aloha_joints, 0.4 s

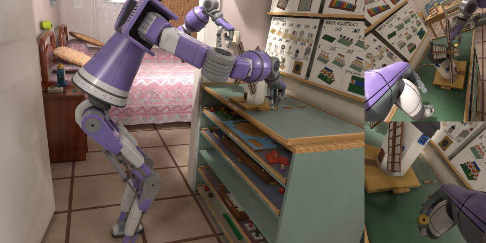R joints 85 59 -64 92 71 -46 -5, 597 -269 872, 12 -5 -99, 83 56 7, 18, tips 15 30 124, 24 63 125, 7 63 125, -10 40 61. L joints 92 39 -30 104 74 -98 2, 531 157 1084, 0 0 -100, -71 71 0, 16, tips 15 -25 124, 15 -69 126, 6 -43 74, -10 -40 66. Torso joints 408. Base. Camera -168 -1327 1235, 29 89 -35, 96 -29 5
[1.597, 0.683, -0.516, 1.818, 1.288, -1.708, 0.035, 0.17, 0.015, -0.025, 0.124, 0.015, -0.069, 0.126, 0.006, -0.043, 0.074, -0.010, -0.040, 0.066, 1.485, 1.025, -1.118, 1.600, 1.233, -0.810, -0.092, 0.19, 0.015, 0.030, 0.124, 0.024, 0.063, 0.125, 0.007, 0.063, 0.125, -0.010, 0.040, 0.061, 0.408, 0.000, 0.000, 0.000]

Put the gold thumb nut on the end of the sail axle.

[1.598, 0.682, -0.517, 1.817, 1.288, -1.709, 0.035, 0.16, 0.015, -0.026, 0.124, 0.015, -0.069, 0.126, 0.006, -0.044, 0.074, -0.010, -0.040, 0.066, 1.384, 1.233, -1.058, 2.031, 0.812, -0.623, 0.045, 0.03, 0.016, 0.041, 0.121, 0.023, 0.058, 0.123, 0.006, 0.058, 0.123, -0.010, 0.041, 0.058, 0.408, 0.000, 0.000, 0.000]
